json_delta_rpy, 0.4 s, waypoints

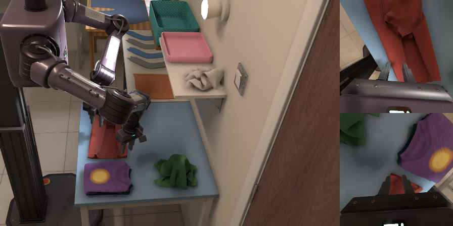R 372 -141 83, -12 4 -99, -82 -57 7, 32. L 241 41 82, 0 4 -100, 88 -48 -2, 33. Base. Camera 301 -1248 1203, 17 76 -63, 99 -14 9

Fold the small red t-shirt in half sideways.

{"right": {"position": {"x": -2.7, "y": 6.9, "z": -12.2}, "rotation": {"roll": 4.1, "pitch": -1.0, "yaw": 25.0}, "grip": 0.32}, "left": {"position": {"x": -7.9, "y": -67.0, "z": -8.8}, "rotation": {"roll": 0.3, "pitch": 1.7, "yaw": -27.6}}, "base": {"forward": -0.2, "left": 0.0, "turn_left": 0.0}}
